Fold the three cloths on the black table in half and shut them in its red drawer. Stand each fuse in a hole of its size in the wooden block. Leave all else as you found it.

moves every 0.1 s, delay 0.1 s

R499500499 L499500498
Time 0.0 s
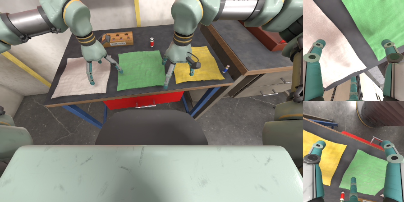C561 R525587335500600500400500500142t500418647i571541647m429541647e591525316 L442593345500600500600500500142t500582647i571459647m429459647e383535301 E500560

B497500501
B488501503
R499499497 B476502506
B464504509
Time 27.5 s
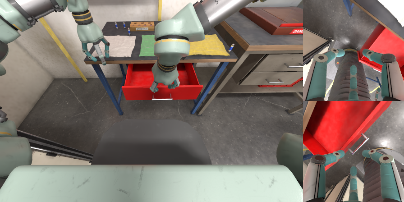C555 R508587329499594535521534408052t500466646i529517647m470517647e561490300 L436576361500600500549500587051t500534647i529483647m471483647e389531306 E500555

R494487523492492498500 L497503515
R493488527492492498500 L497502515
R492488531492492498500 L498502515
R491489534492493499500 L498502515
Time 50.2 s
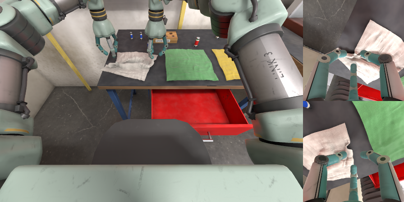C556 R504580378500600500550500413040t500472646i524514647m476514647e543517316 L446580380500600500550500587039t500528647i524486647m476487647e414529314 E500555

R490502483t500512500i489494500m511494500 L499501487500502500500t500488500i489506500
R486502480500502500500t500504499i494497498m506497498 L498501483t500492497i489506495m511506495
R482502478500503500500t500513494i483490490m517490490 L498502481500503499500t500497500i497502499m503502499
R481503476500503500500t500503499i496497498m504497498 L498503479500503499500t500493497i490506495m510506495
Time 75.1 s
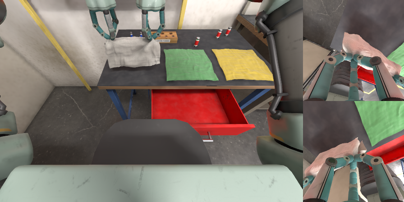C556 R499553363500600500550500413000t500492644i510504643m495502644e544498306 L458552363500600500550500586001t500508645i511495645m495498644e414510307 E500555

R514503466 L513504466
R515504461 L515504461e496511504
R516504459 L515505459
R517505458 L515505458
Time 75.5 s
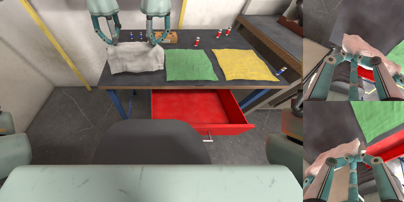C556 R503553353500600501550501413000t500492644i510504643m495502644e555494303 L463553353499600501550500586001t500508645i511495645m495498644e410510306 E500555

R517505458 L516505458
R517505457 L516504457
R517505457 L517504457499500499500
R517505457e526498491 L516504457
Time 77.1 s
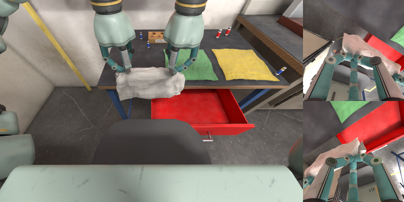C556 R518556318500600501550501413000t500492644i510504643m495502644e583487290 L478556318500600500550500587001t500508645i511495645m495498644e410515308 E500555

B499499500
B495494500
B487485500
B477475500
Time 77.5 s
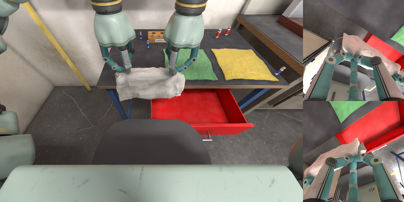C556 R519557317500600500550500413000t500492644i510504643m495502644e584486289 L478556317500600500550500587001t500508645i511495645m495498644e410515308 E500555

B468465500
B463458500
B459454500
B457453499
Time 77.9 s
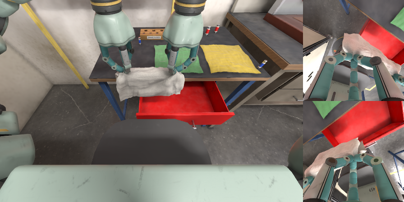C555 R521556317500600501551501414000t500492644i510504643m495502644e582487293 L480556317500600500549500587001t500508645i511495645m495498644e409515309 E500555

B458453499
B461456499
B465461500
B470468500
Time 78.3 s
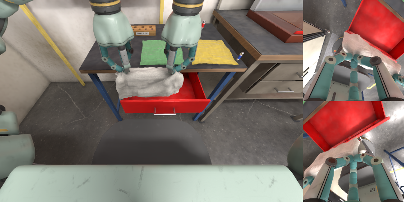C555 R519556320500600501550501413000t500492644i510504643m495502644e581487294 L478556320500600500550500587001t500508645i511495645m495498644e408516312 E500555

B477477501
B488488500
hold
hold
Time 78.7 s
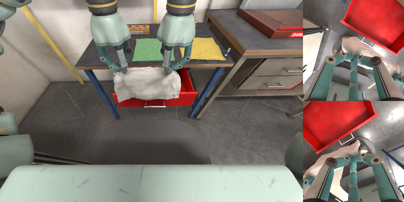C555 R515556323500600501550501414000t500492644i510504643m495502644e575487299 L475556323500600500550500587001t500508645i511495645m495498644e403517313 E500555

hold
hold
hold
hold
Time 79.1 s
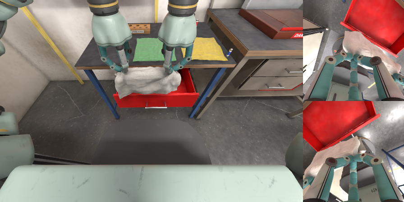C555 R510557324500600500551500414000t500492644i510504643m495502644e571488300 L469556323500600500549500587001t500508645i511495645m495498644e398517312 E500555

hold
hold
hold
hold
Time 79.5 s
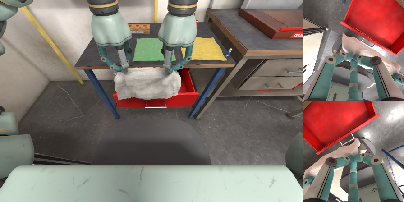C555 R509557324500600500551500414000t500492644i510504643m495502644e570488300 L469556324500600500549500587001t500508645i511495645m495498644e398517313 E500555

hold
hold
R498501499
hold
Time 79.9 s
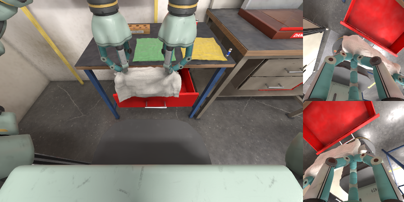C555 R509557324500600501551501414000t500492644i510504643m495502644e570488300 L469556324500600500549500587001t500508645i511495645m495498644e398517313 E500555

hold
R499500499
hold
hold
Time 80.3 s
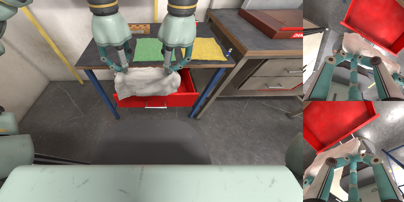C555 R509557324500600501551500414000t500492644i510504643m495502644e570488300 L469556324500600500549500587001t500508645i511495645m495498644e398517312 E500555

hold
hold
hold
hold
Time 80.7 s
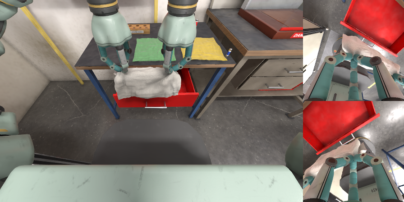C555 R509557324500600501551500414000t500492644i510504643m495502644e570488300 L469556324500600500549500587001t500508645i511495645m495498644e398517313 E500555

hold
hold
hold
hold
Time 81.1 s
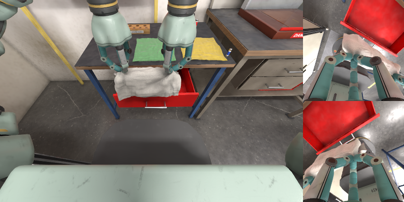C555 R509557324500600501551501414000t500492644i510504643m495502644e570488300 L469556324500600500549500587001t500508645i511495645m495498644e398517313 E500555

hold
hold
hold
hold
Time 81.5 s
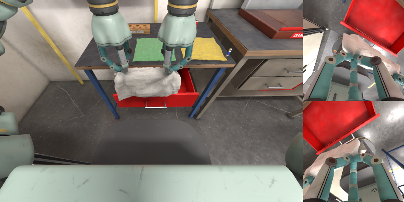C555 R509557324500600501551501414000t500492644i510504643m495502644e570488300 L469556324500600500549500587001t500508645i511495645m495498644e398517313 E500555

hold
hold
hold
hold
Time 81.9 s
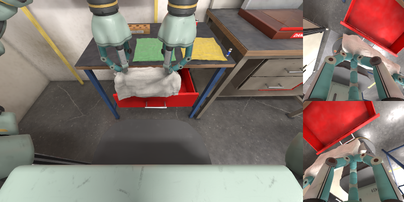C555 R509557324500600501551501414000t500492644i510504643m495502644e570488300 L469556324500600500549500587001t500508645i511495645m495498644e398517313 E500555

hold
hold
hold
hold
hold
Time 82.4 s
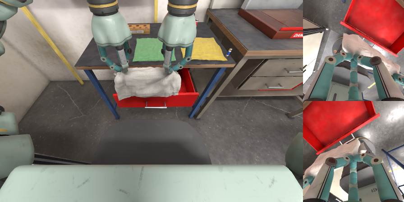C555 R509557324500600501551501414000t500492644i510504643m495502644e570488300 L469556324500600500549500587001t500508645i511495645m495498644e398517313 E500555

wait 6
R500503498 L499504498
R500506497 L499507496
R500511496 L500512495
R500515495 L500516494
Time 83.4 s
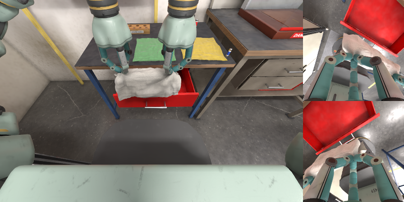C555 R509558324500600501551501414000t500492644i510504643m495502644e571488300 L469557323500600500549500587001t500508645i511495645m495498644e398518313 E500555

R501518494 L500520494
R501521494 L500522494
R501522495 L500523494
R500523496 L500523495
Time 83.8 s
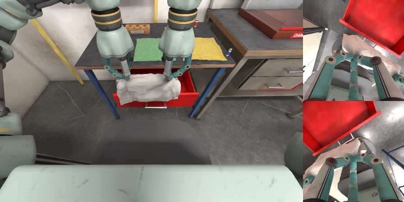C555 R510564322500600501551501414000t500492644i510504643m495502644e571490302 L469564322500600500549500587001t500508645i511495645m495498644e398521314 E500555

R500523497 L499524496500499500500
R500523497 L499524498
R500524498 L499525499501499500500
R499525500501499500500 L499526499502500500500
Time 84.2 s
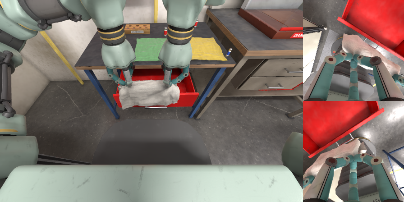C555 R510571322500600501551501414000t500492644i510504643m495502644e572493305 L470571321500600500548500588001t500508645i511495645m495498644e398527316 E500555

R499525501502499500500 L499526500503500500500
R499524502503500500500 L498525501
R499522502503500500500 L498522503503500500500
R499519504504500500500 L498519504504500500500
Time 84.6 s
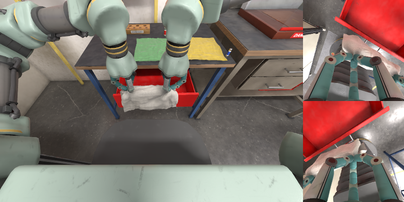C555 R510579322500600502552502415000t500492644i510504643m495502644e572497308 L470579321500600502548498588001t500508645i511495645m495498644e397532317 E500555

R499517508505500499500 L498517508505500500500
R499514513505500500500 L498515512505500500500
R499512518506500500500 L498513517506500500500
R499511521506500500500e509507501 L498511521506500500500
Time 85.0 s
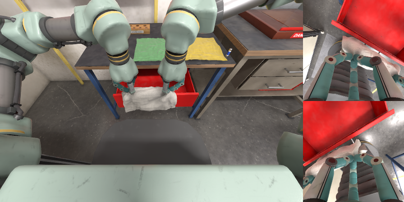C555 R510584325500600507552506415000t500492644i510504643m495502644e571499310 L470584324500600507548494588001t500508645i511495645m495498644e397535318 E500555

R499511523506500500500e508506501 L499511523506500500500
R499511524506500499500e508507502 L499510524506500500500
R499511523506500500500e509509503 L498511523506500500500
R500512522506500500500 L498512522506500500500
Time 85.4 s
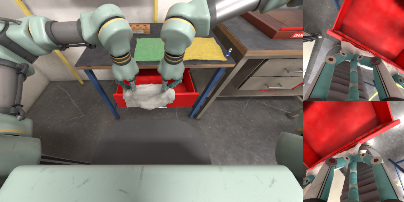C555 R510587333500599514552512415000t500492644i510504643m495502644e569500311 L469587332500599514548488587001t500508645i511495645m495498644e397536318 E500555

R499512520506500500500 L498513520506500500500
R499513519507500500500 L499514519506500500500
R499514519507500499500 L499514518507500500500
R499515518507500500500 L498515518507500500500
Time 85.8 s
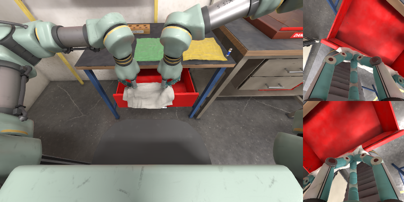C555 R510591340499598520552518416000t500492644i510504643m495502644e568502313 L469591339499598520548483586001t500508645i511495645m495498644e397538318 E500555

R500515518506500500500 L498515517507500500500
R500516517506500500500 L498516517506500500500
R499516517506500500500 L499517517506500500500
R499516517506500499500 L499517517506500500500
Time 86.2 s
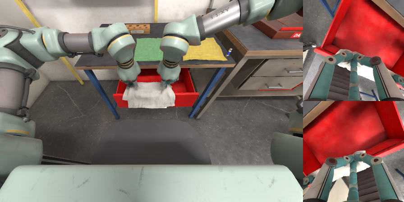C555 R510595345499597526552523417000t500492644i510504643m495502644e567505315 L469595344499597526548477585001t500508645i511495645m495498644e397540318 E500555

R499516517506500500500 L499516517506500500500
R499517516506500500500 L498517516506500500500
R499517516506500500500 L498517515506500500500
R500518515506500500500 L499517515506500500500
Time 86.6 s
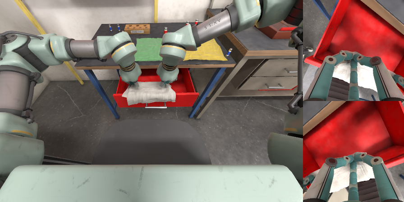C555 R509601352499594533552528419000t500493644i510504643m495502644e565509318 L469601351499594533548472583001t500508645i511495645m495498644e397544319 E500555

R499517515506500500500 L499518515506500500500
R499518515506500500500 L499519515506500500500
R499518515506500500500m515492490 L498519515506500500500
R500519515506500500500 L498519514506500500500
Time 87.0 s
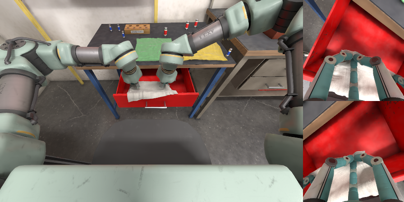C555 R509606357499592539552533421000t500493644i510504643m495502644e564513320 L469606356499592539548467581001t500508645i511495645m495498644e398548319 E500555

R499518515506500500500 L498519514505500500500
R499518515506500499500 L499518515505500500500
R499517515505500499500 L499518516505500500500
R499517516505500500500e505516505 L498517516506500500500
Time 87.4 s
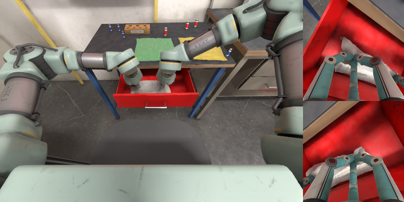C555 R509612362499590544552538423000t500493644i510504643m495502644e563518322 L469612361499590544548462579001t500508645i511495645m495498644e398552320 E500555

R500516516505500500500 L498516517506500500500
R500515517506500500500 L498516517506500500500
R500515518506500500500 L499515517506500500500e515504506
R499515518506500500500 L498515517506500500500
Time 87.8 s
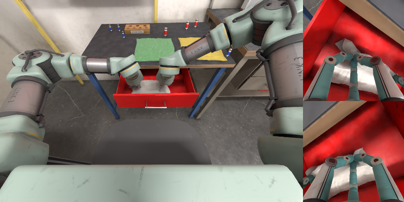C555 R509617368499587549552542426000t500493644i510504643m495502644e561522324 L469617367498587549548457577001t500508645i511495645m495498644e399556320 E500555

R499513518505500500500 L498513517505500500500
R499512516505500500500 L498512516505500500500
R499509514504500500500 L499510513
R499507510503500500500 L499507510503500500500e513501505
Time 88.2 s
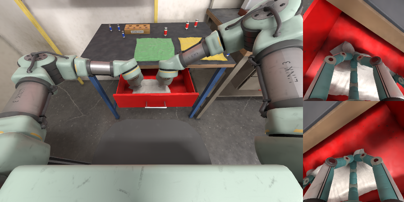C555 R509621373499584554552547428000t500493644i510504643m495502644e560527326 L468621373498584554548453574001t500508645i511495645m495498644e400558320 E500555

R500504506 L499504506e512497505
Le512496505
hold
hold
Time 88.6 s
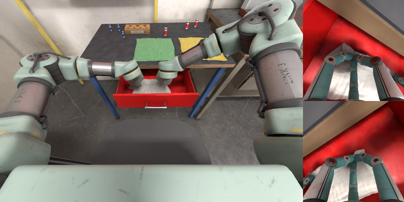C555 R509622376498583555552548429000t500493644i510504643m495502644e559530326 L468622375498583556549452573001t500508645i511495645m495498644e401558320 E500555

hold
R499498496 L499498495499500500500
R499494491498500499500 L498494491498500500500
R499489485496500499500 L498489485495500499500
R499484480493500499500 L498484480494500499500
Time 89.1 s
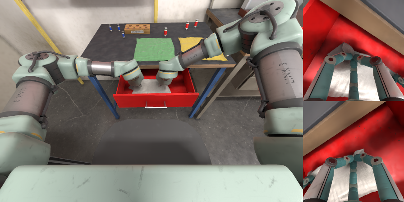C555 R509622374499584555552547429000t500493644i510504643m495502644e560529326 L469621373498584555548453574001t500508645i511495645m495498644e401557320 E500555

R499479477492500500500 L498480477491500499500
R499475477490501500500 L498476476490500500500
R499472478489501500500e515475488 L499473478489500500500
R499470480488500499500 L499470480488500500500
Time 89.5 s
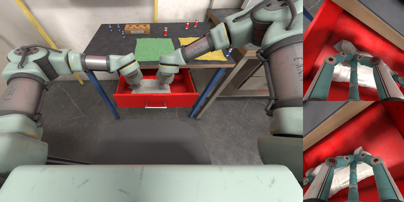C555 R509615367499588547552541425000t500493644i510504643m495502644e561523324 L469615366499588547548459578001t500508645i511495645m495498644e399553320 E500555

R499467482488500499500 L498468482488500500500
R499465484488500500500 L498465484488500500500
R499464485488500500500 L498464485488500500500
R499463486488500500500 L499463486488500500500
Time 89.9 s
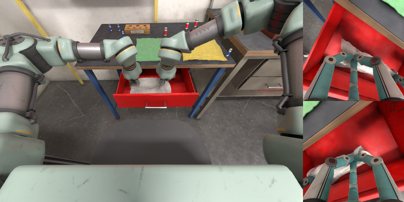C555 R509605362500594535552530420000t500492644i510504643m495502644e562514321 L469605361500594535548469582001t500508645i511495645m495498644e399545319 E500555

R499462487488500500500 L499463488488500500500
R498462489489500500500 L499462489489500500500
R498460490490500500500 L498461490491500500500
R499459491491500500500 L498460491491500500500
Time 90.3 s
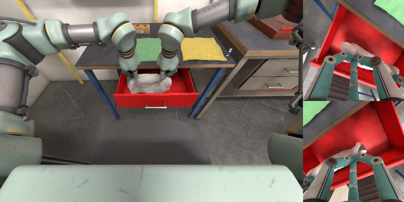C555 R509593358500597523551520417000t500492644i510504643m495502644e564508317 L469593357500597523548480585001t500508645i511495645m495498644e399537319 E500555

R499458492492500500500 L498459492492500500500
R499460492492500500500 L499460492492500500500
R499463491492500500500 L499463491492500500500
R499466490492500499500 L499467490492500500500
